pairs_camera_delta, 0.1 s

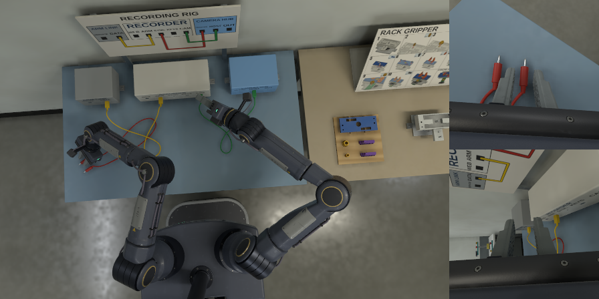R -78 -176 1156, -74 -53 42, 45 9 89, 25. L -575 42 1358, -52 47 72, -59 -80 10, 25. Base. Camera 1378, 0 -11 -99

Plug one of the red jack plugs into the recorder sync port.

R: position x=+0 y=+0 z=+0 rotation rx=+0.1 ry=+0.1 rz=+0.0 | L: position x=+0 y=+1 z=+8 rotation rx=+0.1 ry=+0.0 rz=+0.0 | base forward=+0 left=+0 turn_left=+0.0
